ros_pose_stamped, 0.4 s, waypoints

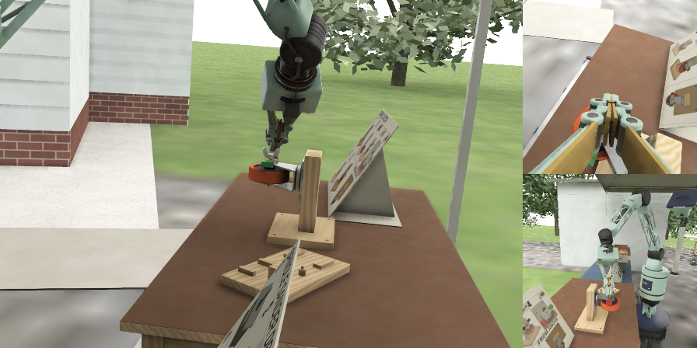R 961 274 211, 39 58 -72, 83 -56 0, 0. Base. Camera -34 -762 450, 66 72 -22, 74 -66 7
pose: {position: {x: 0.9608, y: 0.2743, z: 0.2106}, orientation: {x: -0.818, y: -0.435, z: -0.332, w: 0.177}}
gripper: {position: 0.0000}
base: {forward: 0.0000, left: 0.0000, turn_left: 0.000}

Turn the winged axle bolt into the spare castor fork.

pose: {position: {x: 0.9486, y: 0.2467, z: 0.2106}, orientation: {x: -0.817, y: -0.433, z: -0.335, w: 0.179}}
base: {forward: 0.0003, left: 0.0003, turn_left: 0.000}
